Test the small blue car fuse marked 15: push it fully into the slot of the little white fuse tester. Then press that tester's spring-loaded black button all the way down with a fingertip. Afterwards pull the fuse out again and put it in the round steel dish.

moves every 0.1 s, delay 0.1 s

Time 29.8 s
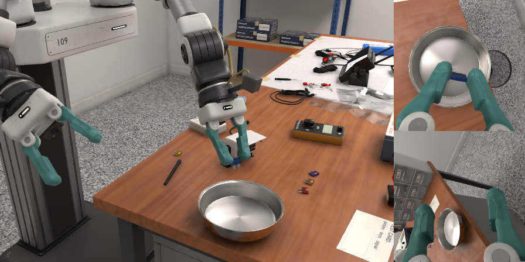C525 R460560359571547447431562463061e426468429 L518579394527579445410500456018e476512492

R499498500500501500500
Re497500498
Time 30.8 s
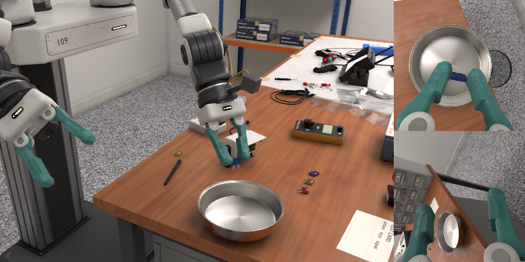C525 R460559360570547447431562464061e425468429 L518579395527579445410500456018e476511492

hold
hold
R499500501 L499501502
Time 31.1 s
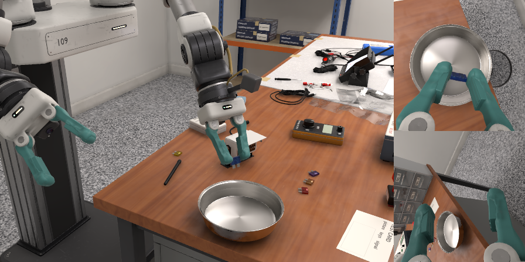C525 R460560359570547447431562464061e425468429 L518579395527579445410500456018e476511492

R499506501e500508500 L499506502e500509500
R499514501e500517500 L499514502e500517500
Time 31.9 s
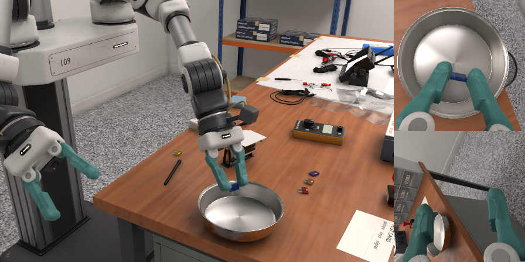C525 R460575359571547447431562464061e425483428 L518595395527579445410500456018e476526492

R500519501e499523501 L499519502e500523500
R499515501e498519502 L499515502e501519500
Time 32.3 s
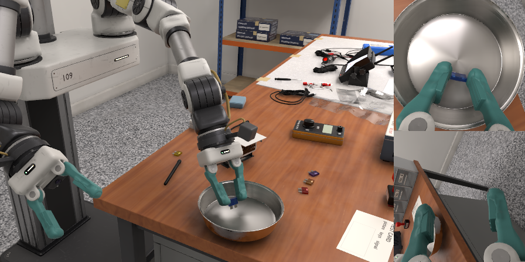C525 R460581359571547447431562464061e425490429 L518601395527579445410500456018e476532492

L499498502
hold
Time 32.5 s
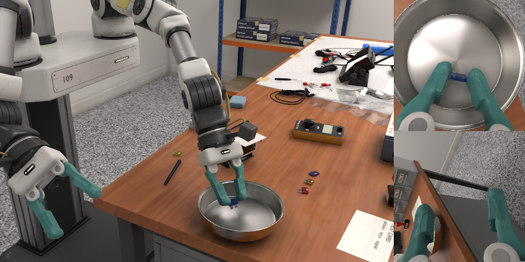C525 R460581360571547447431562464061e425489429 L518601395527579445410500456018e476532492

hold
hold
L500501502
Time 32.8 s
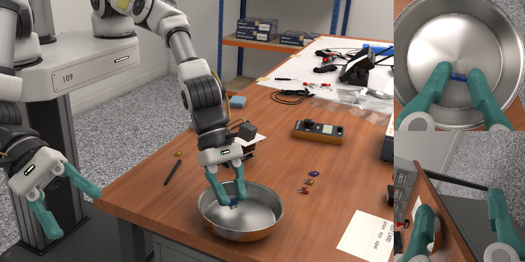C525 R460581359570547447431562464061e425489429 L518601395527579445410500456018e476532492

L499502502
L499503502
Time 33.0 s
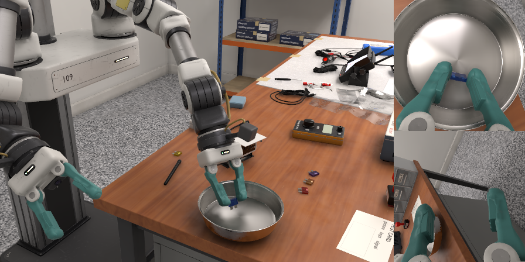C525 R460581359570547447431562464061e425489429 L518602395527579445410500456018e476533492

L499503501
hold
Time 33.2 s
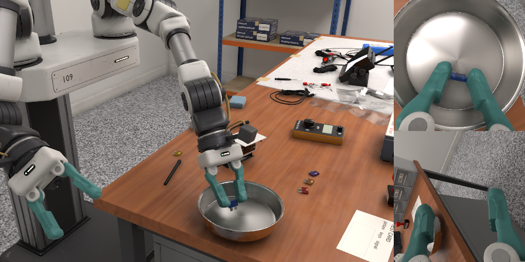C525 R460581359570547447431562464061e425489429 L518602395527579445410500456018e476534492

hold
hold
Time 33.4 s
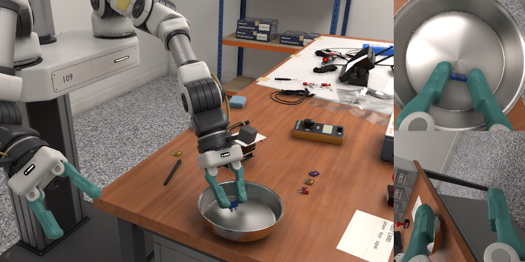C525 R460581360571547447431562464061e425489429 L518602395527579445410500456018e476534492

L499501502500500500516
R500499501
hold
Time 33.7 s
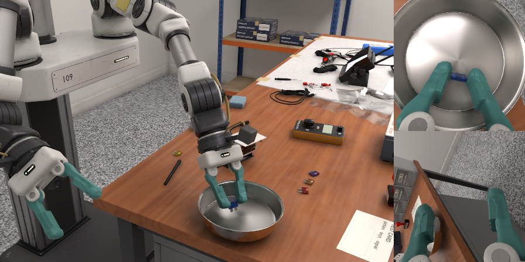C525 R460581359570547447431562464061e425490429 L518602395527579445410500456018e476534492

hold
hold
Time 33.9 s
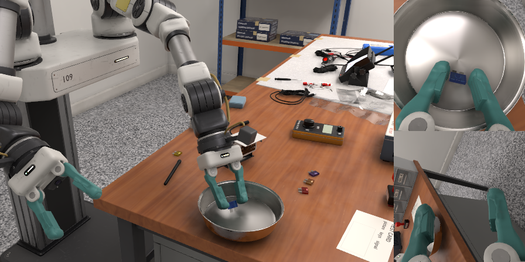C525 R460581359570547447431562464061e425490429 L518603395527579445410500456034e476534492

hold
L499494503
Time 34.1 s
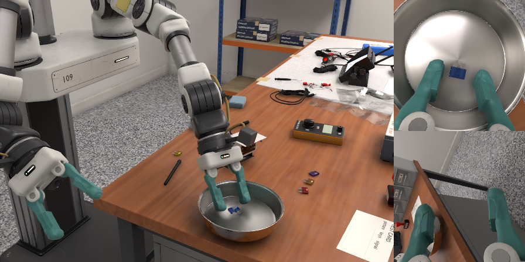C525 R460581359570547447431562464061e425489429 L518603395527579445410500456034e476534492

L497487506
L495476509
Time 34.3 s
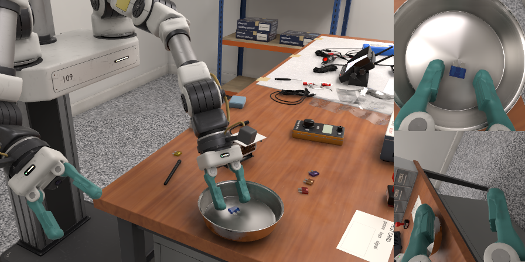C525 R460581359570547447431562464061e425489429 L517601395527579445410500456034e477531492

L493464513
L492455517
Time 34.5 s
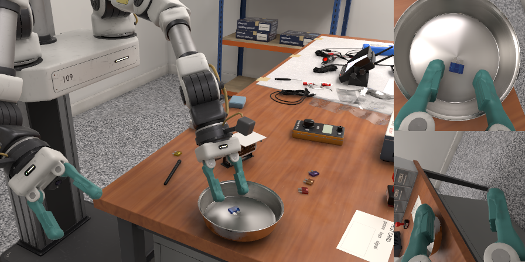C525 R460581359571547447431562464061e425489429 L516593398528579445410500456034e478522494

L491448520
L491448519
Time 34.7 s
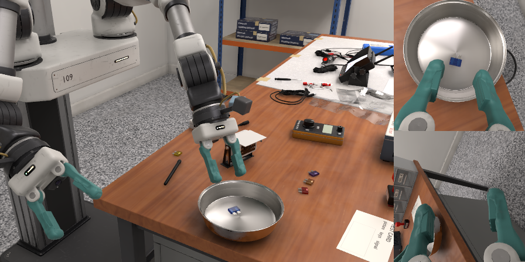C525 R460581359571547447431563464061e425489429 L514583402528578445410500456034e477511497

L492454517
L494468512
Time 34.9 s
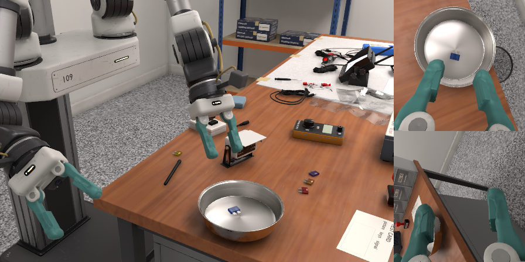C525 R460581360571547447431563464061e425489429 L513576404528578445410500456034e477502501

L497483506
hold
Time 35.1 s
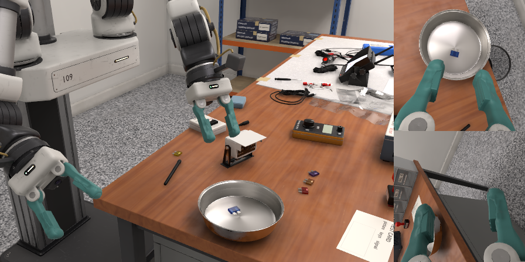C525 R460581360571547447431563464061e425490429 L512572405528579445410500456034e476499502

hold
hold
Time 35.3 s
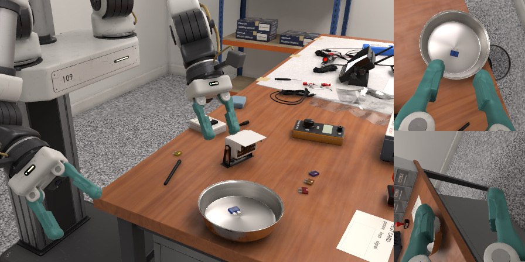C525 R460581359570547447431562464061e425490429 L513572405527579445410500456034e476499502

hold
hold
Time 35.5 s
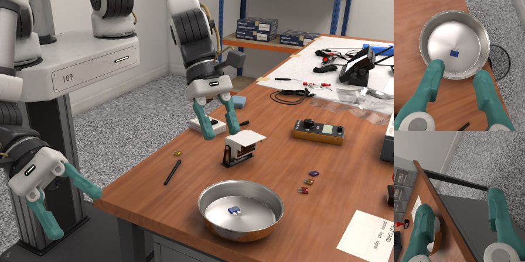C525 R460581359571547447431562464061e425489429 L513572405527579445410500456034e476499502

hold
hold
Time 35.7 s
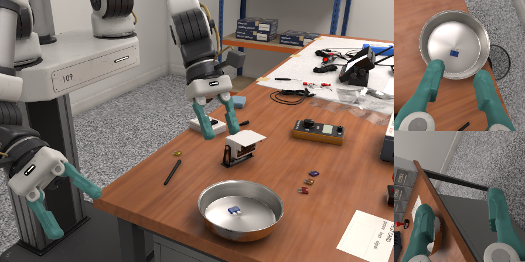C525 R460581360571547447431562464061e425489429 L513572405527579445410500456034e476499502

hold
hold
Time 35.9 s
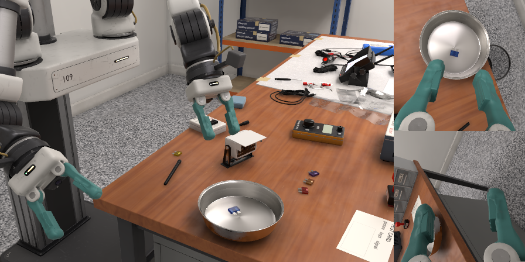C525 R460581359570547447431562464061e425489429 L513572405527579445410500456034e476499502

hold
hold
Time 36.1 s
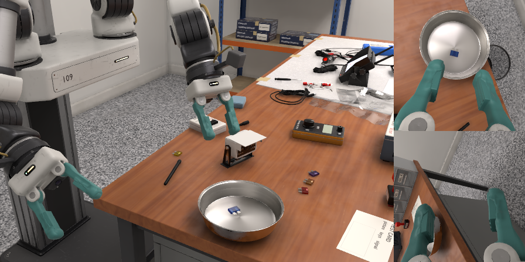C525 R460581359570547447431562464061e425489429 L513572405527579445410500456034e476499502

done
